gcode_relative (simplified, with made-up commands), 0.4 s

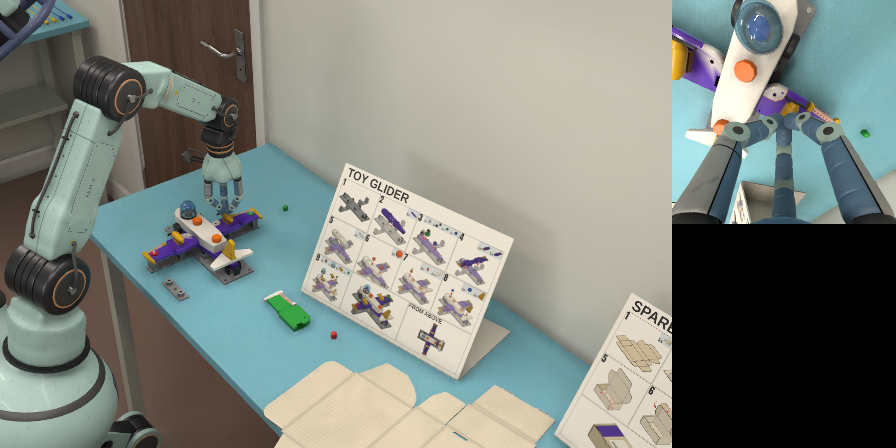R 437 146 90, 0 0 -100, 100 0 0, 0, tips 0 -8 147, 7 4 147, -7 4 147. Base. Camera -445 -1431 1300, 50 65 -57, 80 -61 0

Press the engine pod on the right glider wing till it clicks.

G91 G1 X0.4 Y-0.3 Z-4.2 A0.0 B0.0 C0.0 S0.5
M100 (thumb) 0.0 2.1 -2.0
M100 (index) -3.4 -2.2 -1.0
M100 (middle) 3.2 -1.6 -1.7
